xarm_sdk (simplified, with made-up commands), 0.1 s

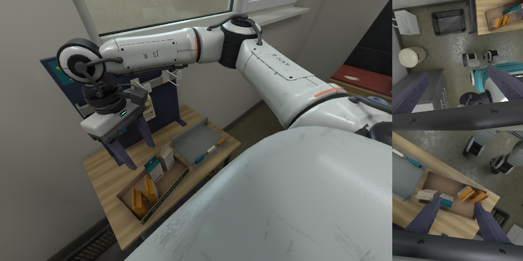R 414 -108 262, -13 -5 -99, -37 93 0, 73. L 257 270 626, 0 0 -100, 0 -100 0, 128. Base. Head -44 47. Camera 128 -55 619, 50 -47 -73, -69 -72 0
right.set_servo_cartesian([413.6, -108.1, 261.7, 180.0, -8.0, -158.5])
right.set_gripper_position(486)
left.set_servo_cartesian([256.9, 269.8, 625.6, 180.0, 0.0, 0.1])
left.set_gripper_position(850)
base.move(0.0, 0.0, 0.0)
head.move(-43.5, 46.7)

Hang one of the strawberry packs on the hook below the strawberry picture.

right.set_servo_cartesian([403.0, -94.0, 254.8, 180.0, -8.0, -134.5])
left.set_servo_cartesian([256.8, 269.9, 625.7, 179.9, 0.0, 0.1])
